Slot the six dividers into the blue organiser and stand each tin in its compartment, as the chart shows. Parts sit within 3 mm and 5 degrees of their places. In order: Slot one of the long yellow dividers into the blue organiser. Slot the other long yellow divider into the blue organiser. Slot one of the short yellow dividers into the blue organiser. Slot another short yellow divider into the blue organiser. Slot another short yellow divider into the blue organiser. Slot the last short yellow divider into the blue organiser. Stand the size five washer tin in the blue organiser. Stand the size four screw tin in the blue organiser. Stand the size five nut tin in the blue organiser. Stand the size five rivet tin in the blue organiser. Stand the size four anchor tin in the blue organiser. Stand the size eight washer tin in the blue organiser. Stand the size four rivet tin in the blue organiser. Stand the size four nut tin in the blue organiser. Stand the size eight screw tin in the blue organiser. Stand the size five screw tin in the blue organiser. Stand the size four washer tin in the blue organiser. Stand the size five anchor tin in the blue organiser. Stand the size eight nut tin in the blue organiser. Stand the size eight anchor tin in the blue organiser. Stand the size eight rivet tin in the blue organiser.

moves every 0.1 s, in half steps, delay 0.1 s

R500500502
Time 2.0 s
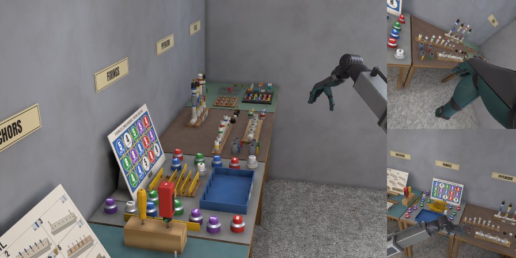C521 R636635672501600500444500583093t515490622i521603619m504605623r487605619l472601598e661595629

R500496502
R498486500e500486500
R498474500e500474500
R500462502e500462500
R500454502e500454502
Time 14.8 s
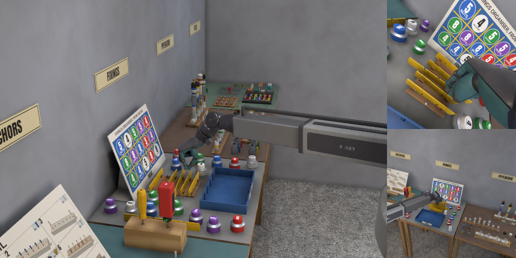C521 R493683620500600500402500519000t516541621i523553621m506551623r492530574l483531565e538631604

R515500495t499504501
Rt500504498i499498499m500497499
R498500500500500500500t501507497i499496499m500496498r500499497l501499499
R490502502t500503498i499499500m500499499r500499498
R476504503t500497500i500505502m500506500r500500499l501500500
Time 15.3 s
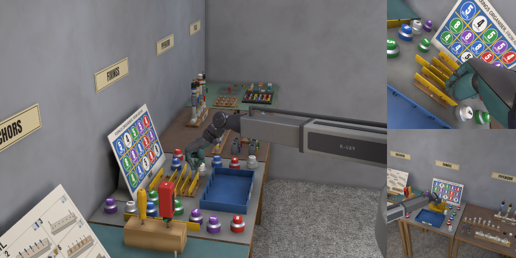C521 R497683619500600500402500519000t515543622i524552620m506551623r492531577l482532569e545630601

R457510507t500491500i501509502m500510500r500501501l500501502
R441514509498498500500i501508502m500509500
R441522509i500505501
R453528508500498500500
R471540506m500501500
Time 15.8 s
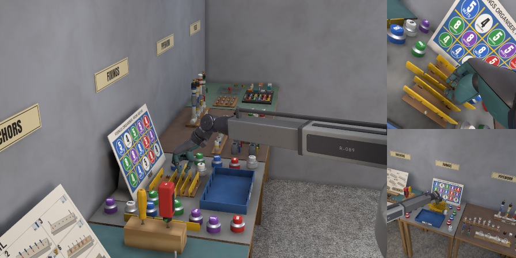C521 R485687620500600499402500518012t515534622i524561623m506561623r492532578l482532570e534633604

R486546503
R498540500
R500528500
R500518500
R500514500
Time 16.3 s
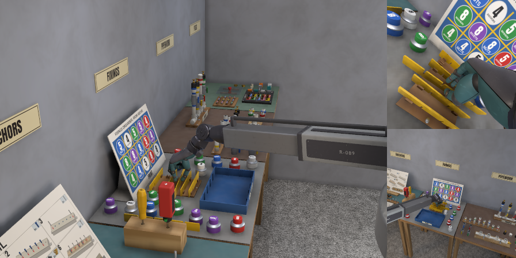C521 R482696621500600500402500518013t515534622i524562623m506562623r492532578l482532570e530641605

R500510500
R500506500t500501500i500498499m500499500
R504502499t500502500i500498500
R506500501t501511497i499494499m500495498r500499497l501500498
Rt500502500i500501500m500498500r499499500l500500501
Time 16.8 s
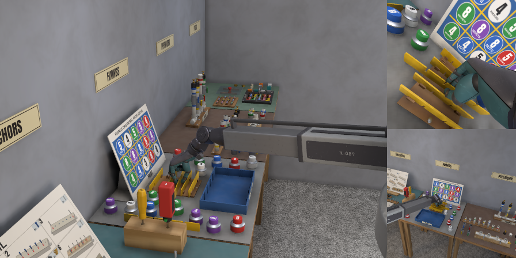C521 R482698620500600500402500518010t516535622i524560622m506561623r492532578l482532570e530644604

Rt499502501i500499500m500497501l500500501
Ri501497499m500498501
Rt499503501m500496500
Rt500504500i500497499m500495500
Rt500503499i499506501m500499499
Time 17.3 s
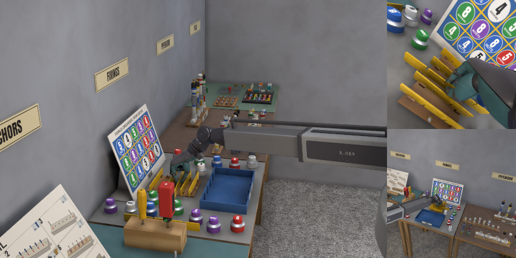C521 R483698620500600500402500518001t515540622i524556621m506556623r491531578l481532570e530644604

Rt502516492i498499500m499492496r500500497l501500498
Rt505529483i497490497m499485491r501499496l502499496
Rt506535477i497483494m498480488r501499496
Rm498479487r500499496l502500496
R498496500t506534477i498485494m498478487r500499496l502500496
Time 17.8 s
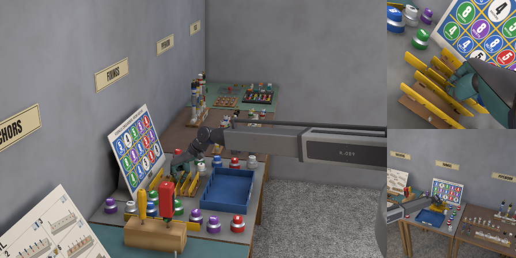C521 R483699620500600500402500518000t515544621i522556621m507555622r492530575l483531567e530644604

R500494500r500499496l501499496
R500492500498500500500r500499496l501499496
R500490502r500499496l500499496
R500488502496500501500r500499496
R500488502496500501500r500499496l500500498
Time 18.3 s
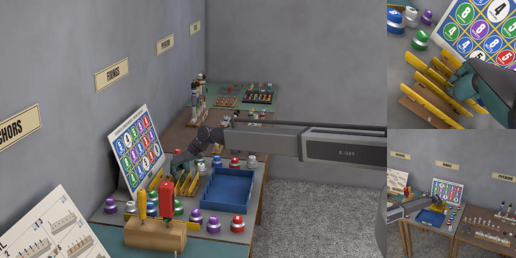C521 R483698621500600499402500517000t515543621i521555621m506555623r492529569l483530560e531643605

R500490502496500501500
R500490502494500501500r500500497l501501499
R500492502494502499500
R500494502494502499500
R500492502t506533478r500500497
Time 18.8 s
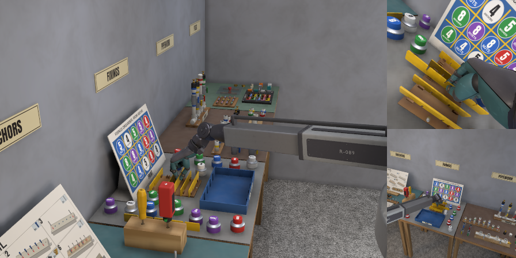C521 R483695621499600494402500518000t515544621i521556621m506555623r492528566l484531557e531641607

R501492504498500500500
R501492504498502500500
R500492502
R500492500498502500500
R498492500t504533479i499483493r499501498
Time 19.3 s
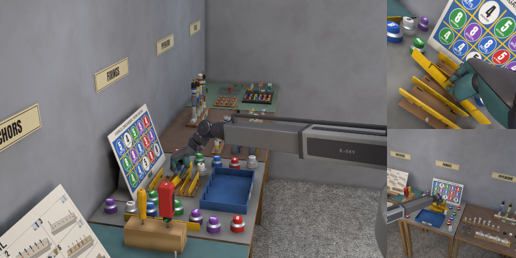C521 R483693621499600492402500519000t515544620i521557622m506554622r492528565l484531557e531640608

R498488500502504500500
R498482500
R500478498504502499500
R500474498506502499500
R498474498508502498500
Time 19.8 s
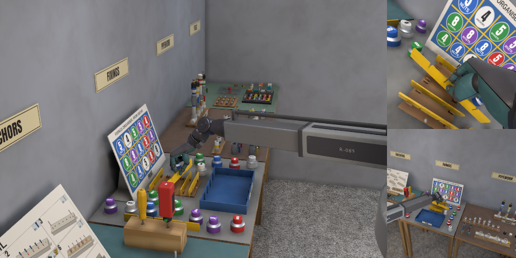C521 R482689621499600494402500521000t515544621i522557621m506554622r492529565l483531557e530636607

R498474498508502498500
R498480498506502499500
R498488498504502499500
R500494500t503532480
R500498500
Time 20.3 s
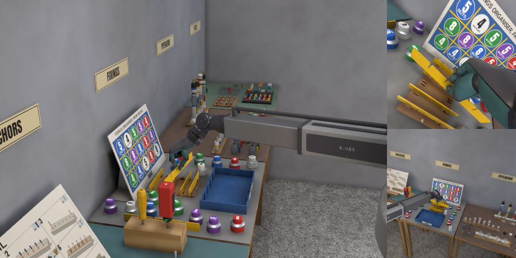C521 R482684621500600499403500523000t515544621i522557621m506554622r492529565l483531557e530631603

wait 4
R502500502
hold
hold
R500500500
hold
hold
R508494498
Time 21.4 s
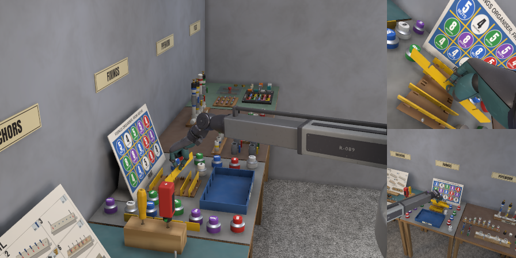C521 R482684621500600499403500523000t515544621i522557621m506554622r492529565l483531557e530631603

R521488493500498502500
R548488485501496504500
R575490478501494504500t502532480
R592494472501492504500
R598498471501490506500
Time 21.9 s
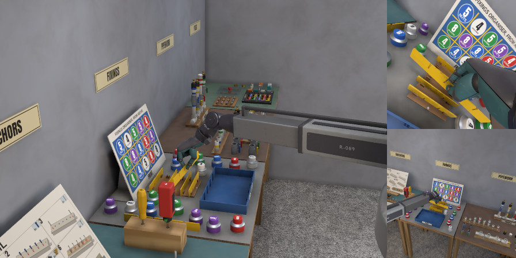C521 R492681618497600500402498520000t515544621i522557621m506554622r492529565l483531557e541629600

R600500470501490506500
R600502472501490506500
R591504474499490504500
R577506477499492504500
R554514484t502531481
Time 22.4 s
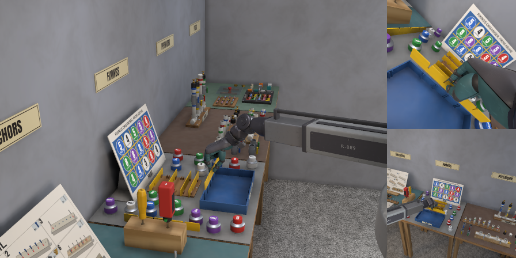C521 R518681610491600501401491511000t515544621i522557621m506554622r492529565l483531557e568631593

R531522491
R512526497
R502524502
R498516502
hold
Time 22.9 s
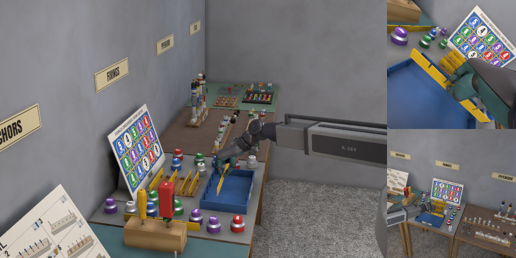C521 R527686608490600500401490510000t515544621i522557621m506554622r492529565l483531557e576635591

hold
R500500500
hold
R496504499502500500500
R493506497
R495512497502500502500t501531481i498483493
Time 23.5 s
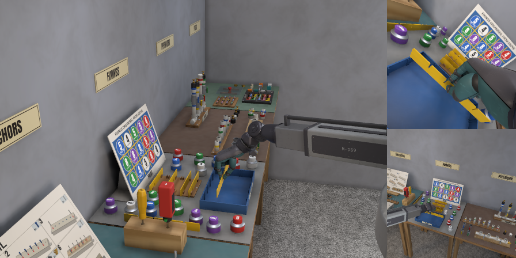C521 R526688607490600501401490510000t515544621i522557621m506554622r492529565l483531557e576636591

R498514498
R498510500
Ri496486495
hold
R500500502
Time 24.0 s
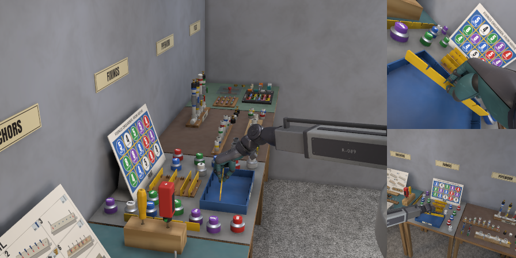C521 R526690607490599502401490510000t515543621i525556621m506555623r492529565l483531557e576638590

R500500502500502498500i496485494
R498498500502514498500
R496494499501524496500
R498496498501518496500
R498502500502508498500
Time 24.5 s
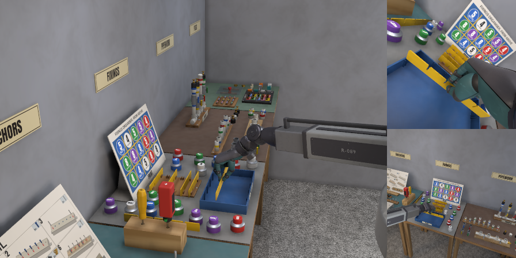C521 R525689607492600503402492520000t514543621i522556621m506554623r492529565l483531557e575637587

R498504502
Ri498484493
hold
hold
R500498500498496502500i495487495m498478486
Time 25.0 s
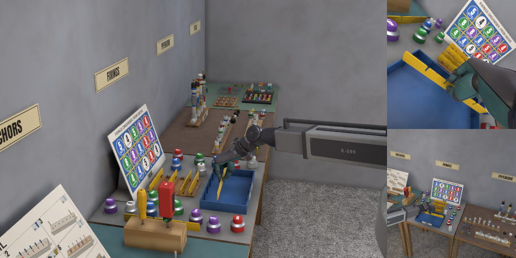C521 R525690607493600504403492522000t514543621i525554621m506555623r492529565l483531557e574637586

R502496500497494503500
R500500502497494503500
R500504502t503531481i498483493
R500504500500500500500
hold
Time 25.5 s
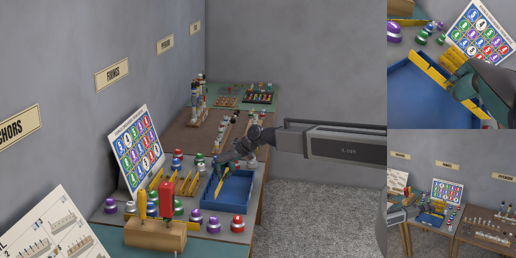C521 R526690607491600502402491519000t514543621i520556621m506554622r492529565l483531557e575638587

R498500500
hold
hold
hold
R498500502499496496500
R497500503499492494500
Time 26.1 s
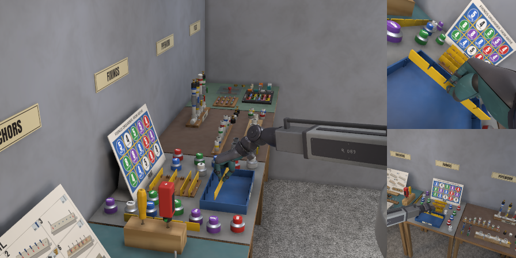C521 R526690607491600502402491519000t514543621i520556621m506554622r492529565l483531557e575638587

R496500501499492496500
hold
R500500500
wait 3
R500502500
R500508500
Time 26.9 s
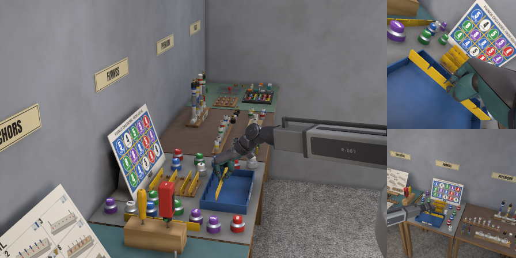C521 R525690607494600501401494515000t514543621i520556621m506554622r492529565l483531557e574637589

R500512500
R500512502
R498510502
hold
hold
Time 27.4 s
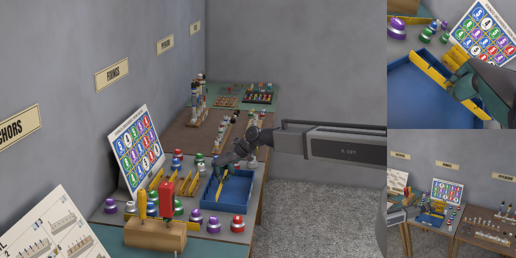C521 R525693607494600501401494515000t514543621i520556621m506554622r492529565l483531557e574639589

hold
R500500500
R500498500t502531482
R500500500
R500504500
hold
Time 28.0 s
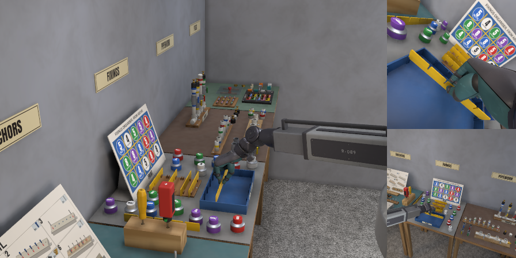C521 R525693607494600501401494515000t514543621i520556621m506554622r492529565l483531557e574639588

hold
hold
R498512502
R500522502
R500526500
R500524500
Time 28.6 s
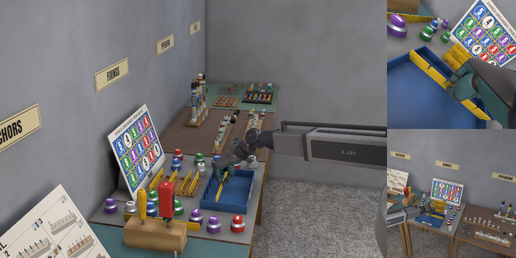C521 R525695607494600501401494515000t514543621i520556621m506554622r492529565l483531557e574641589

R500518500
R500510500t501524488i500486495m498483490l500500501
R500504500t500509497i500496499m499494497r500500499l500500501
Rt500499500i499500500m500501500r500500501l501500500
Ri499501500r500500501l501500500
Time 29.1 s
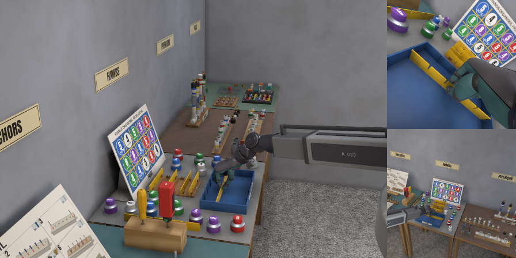C521 R525699607494600501401494515000t514542622i521556621m506554622r492529565l483531557e573645589

Rr500500499
Rt500499500i500501500m500500499r500500499
Rt500497499i500505500m500502499
Rt500496500i500508501m500504500
Ri500506501m500504500r499500500l500500501
Rt501495500i501503500m500503500r500500503l499500505
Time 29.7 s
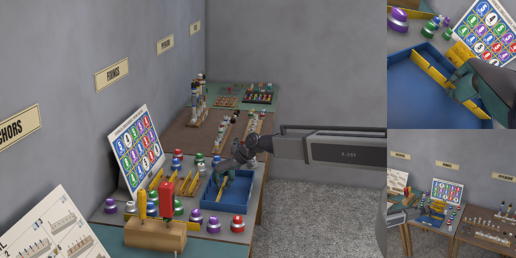C521 R525699607494600501401494515007t514539621i520562623m506559622r492528565l483531556e574645589

Rt501496500i503500499r499502506l500499507
Ri502500500r500502508l500501507
Ri502500500r500501506l500501504
Ri501499501r500500505l500501503
Ri501498500r500501504l500501506
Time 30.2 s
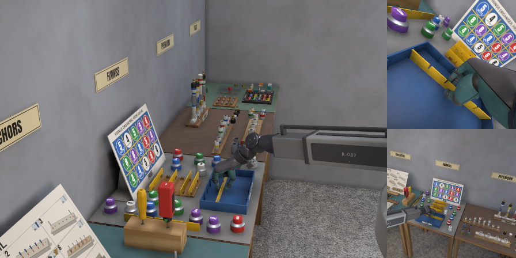C521 R525699607494600501401494515014t514534621i522564623m506562622r492530574l482531564e574645589

Ri501498500l500501506
R498488502
R498474502
R500456500
R500444498
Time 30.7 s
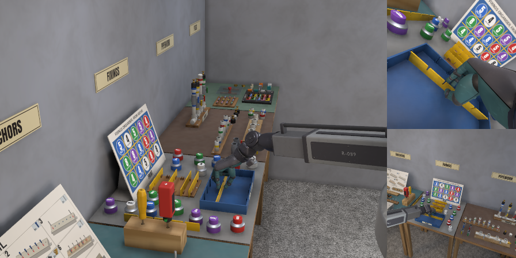C521 R525696607494600501401494515013t514534621i524562623m506562622r492531578l482532570e574642589

R492448490500498500500
R481464478500494500500
R462478457500480498500
R448486438500466498500
R439494427500450498500t501500501
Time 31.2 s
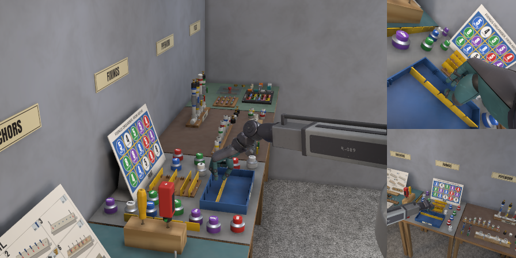C521 R521685601494600501400494508013t514534621i524562623m506562622r492531578l482532570e570633586

R436500424500436498500
R436502424500432498500
R436502424499430496500
R436500422499430496500
R436500422500430498500
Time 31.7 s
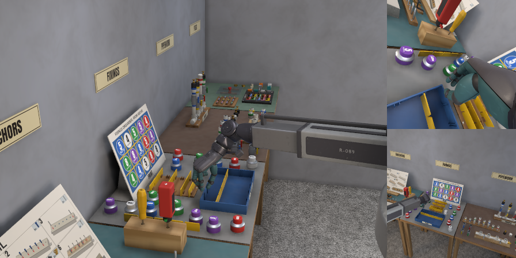C521 R505684580497600500411497454013t515534622i524562623m506562622r492531578l482532570e550632582

R436500422500432498500
R436502424500432498500
R439506425500436500500
R442512429500444500500
R452524441500460498500
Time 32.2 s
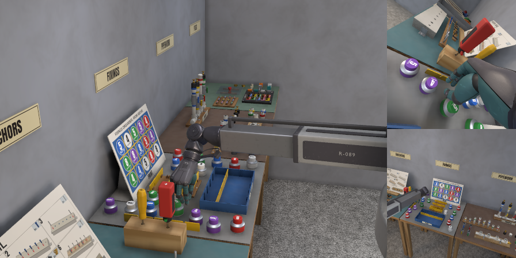C521 R489685559500600500456500410013t515534622i524562623m506562622r492531578l482532570e520632574

R464534457500476498500
R480532476500490500500
R492524493
R500514500
hold
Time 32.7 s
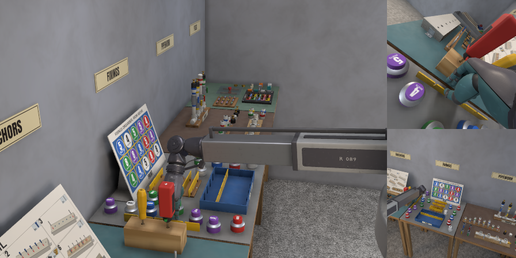C521 R481692548500600501475501403013t515534622i524562623m506562622r492531578l482532570e507638567

R500500502
hold
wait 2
R500510502
R502520502
R500528500
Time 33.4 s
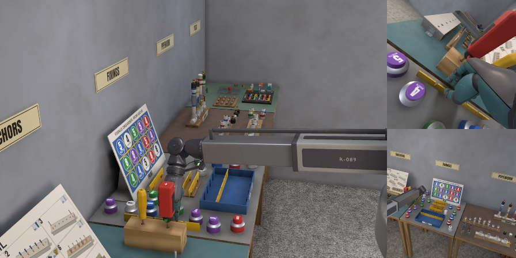C521 R481694548500600500475500403013t515534622i524562623m506562622r492531578l482532570e507639567

R500528500
R500520502
R500512502t500502500i500498500
Rt500506500i500495499m500496501
Ri500495499
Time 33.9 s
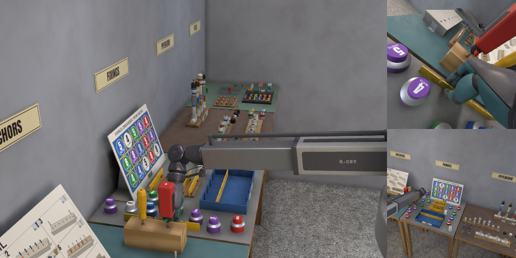C521 R481700548500600500475500403012t515534622i524562623m506562622r492531578l482532570e507644567

Rt500505500i500495499m500495500
Rt500505500i500495499m500494500
Rt500505500i500495499m500494500
Rt500503499i500499500m500499500
Rt501508496i499498500m499498498r500500498l500500499
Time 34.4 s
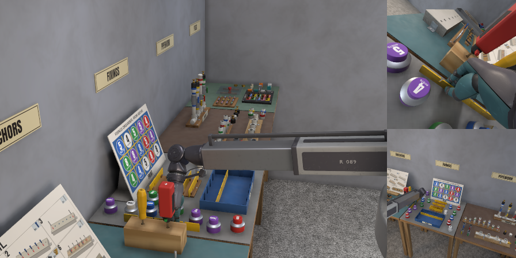C521 R481700548500600500475500403000t515540623i524555621m507555624r492531578l482532570e507644567

Rt501514493i498496498m499495496r500499496l501499497
Rt501514493i498494498m499493496l501499496
Ri498493498r500499496l502499496
R500498502r500499496l502500496
R500494502r500499496l501500496
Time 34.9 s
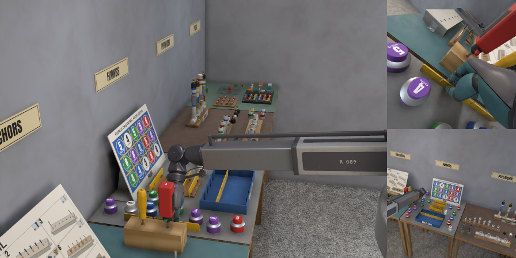C521 R481700548500600500475501403000t515542622i523555621m506555623r492530575l483531566e507645567

R500482502t502513495i499494498r500499496l501499496
R500464502r500499496l500499496
R503442503r500499496l500500497
R508430507500502500500r500499496
R527442521500512500500r500499496l500501498
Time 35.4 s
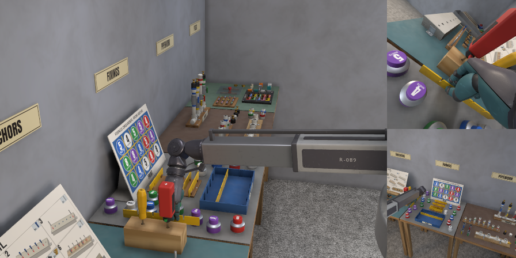C521 R481692549500600500475501403000t515541622i523554621m506555623r492529569l484530559e507638567

R549462536500526500500
R566482551498546500500
R576494557498564500500r500501498
R579500561500572500500
R577500561500574500500
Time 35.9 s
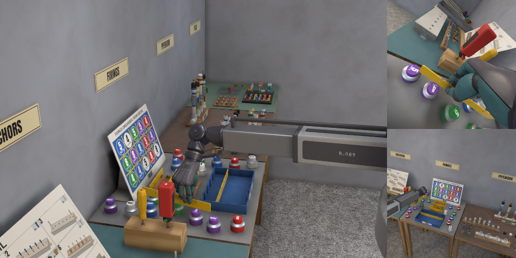C521 R494683559500600500445500417000t515541622i523554621m506555623r492528565l483531557e529630573

R575500562500574500500r499501498
R575500562502574500500
R575500564502574498500
R575500564502574498500
R573502562502570500500
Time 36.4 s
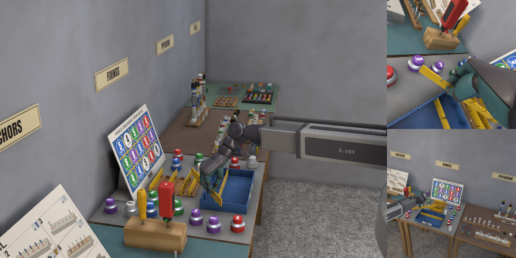C521 R515683576500600500404500472000t515541622i523554621m506555623r492529564l483531557e560629573

R570502558502564500500
R565506555502550500500
R555512547502532500500
R536518533502516498500
R518518519
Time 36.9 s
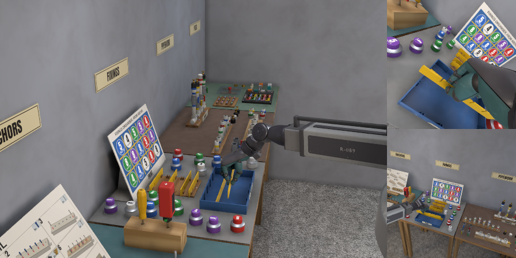C521 R533684591500600500403500523000t515541622i523554621m506555623r492529564l483531557e580630572

R504512507
hold
hold
hold
hold
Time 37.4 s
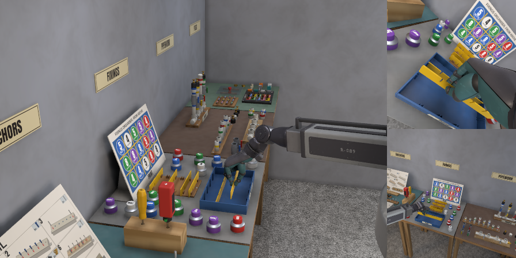C521 R535686593501600500403501525000t515541622i523554621m506555623r492529564l483531557e581632574

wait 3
R500504500502502502500
R500508500504504501500
R500514500
R500518500
hold
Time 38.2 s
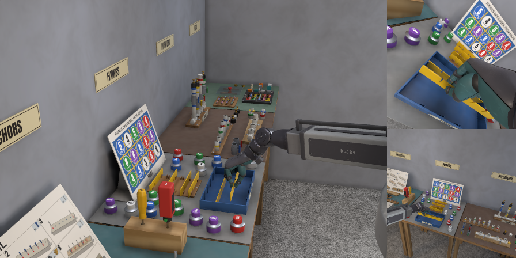C521 R535689593500600502404500526000t515541622i523554621m506555623r492529564l483531557e581634572

hold
R498500502
hold
R500502502
R500508500
R498512500
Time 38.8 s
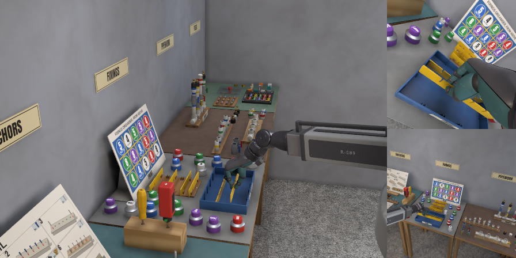C521 R535690593500600502404500526000t515541622i523554621m506555623r492529564l483531557e581635572

R498512502
R500510502
R500506500
hold
hold
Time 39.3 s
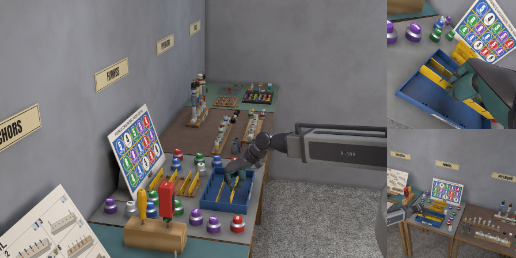C521 R535692593500600502404500526000t515541622i523554621m506555623r492529564l483531557e581637572

hold
R498512502
R500522502t501513495r500500498
R500526502
R498524500
